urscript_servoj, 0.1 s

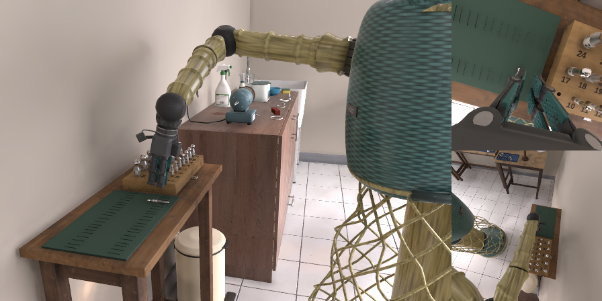R joints 99 39 64 109 77 67 92, 740 -127 74, 22 -4 -97, -30 -95 -3, 16. Torso joints 694. Camera 631 942 510, -9 -95 -31, -100 9 0
servoj([1.7277, 0.6765, 1.1238, 1.9050, 1.3352, 1.1696, 1.6007])
rq_move(219)
set_torso([0.694])

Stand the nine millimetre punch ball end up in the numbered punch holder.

servoj([1.7000, 0.6316, 1.1574, 1.7760, 1.5424, 1.1984, 1.4684])
rq_move(220)
